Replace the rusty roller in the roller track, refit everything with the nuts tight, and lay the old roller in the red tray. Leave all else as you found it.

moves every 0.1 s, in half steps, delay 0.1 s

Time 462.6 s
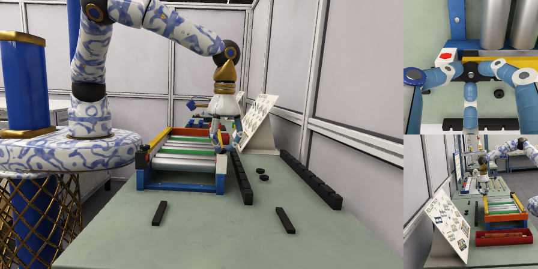C511 R516539418500600500564500577022t500481645i517509645m484509645e439450410

R502498501502616501500e508474529
R502500501500616500500
R502500501500616500500e507478531
R502498501500616500500
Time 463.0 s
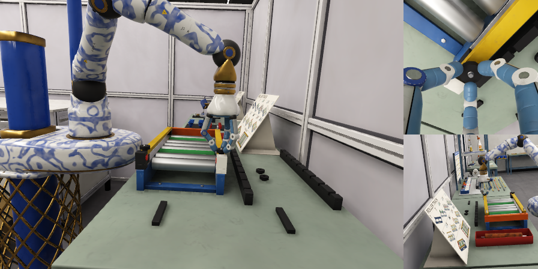C511 R516539418500600500600500499022t500480645i517509645m484509645e441444417

R502498501502616501500
R502500501502616501500e508484529
R502500501500616500500
R502500501500616500500
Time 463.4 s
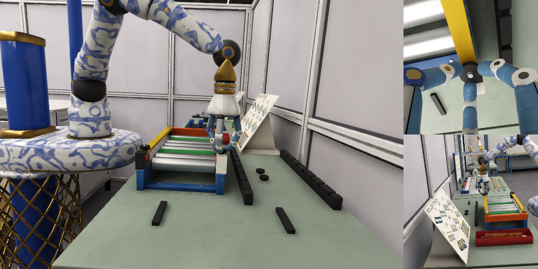C511 R516539418500600500562500421022t500480645i516509645m483508645e443441424

R502498501500616500500e508488527
R502500501500616500500t500512494i484491491m515494492
R500500500500616500500t500507497i490494495m510497496
R500500500500614500500t500503499i495497498m504500499e509494525
